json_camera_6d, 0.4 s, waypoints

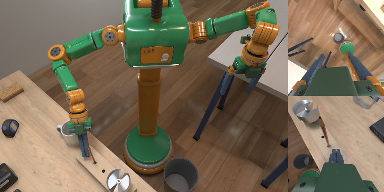R -227 223 829, 9 96 26, -98 13 -12, 3. L 319 -19 738, -1 64 76, -100 5 -5, 80. Camera 854, 1 -65 -76
{"right": {"position": [-0.227, 0.223, 0.829], "rotation": [0.151, 0.241, -0.959, -0.984, 0.129, -0.123], "gripper": 0.003}, "left": {"position": [0.319, -0.019, 0.738], "rotation": [0.071, 0.763, -0.642, -0.997, 0.050, -0.051], "gripper": 0.080}}

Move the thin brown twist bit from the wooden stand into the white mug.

{"right": {"position": [-0.227, 0.211, 0.815], "rotation": [0.151, 0.241, -0.959, -0.984, 0.129, -0.123], "gripper": 0.000}, "left": {"position": [0.319, -0.020, 0.738], "rotation": [0.071, 0.762, -0.643, -0.997, 0.050, -0.051], "gripper": 0.080}}
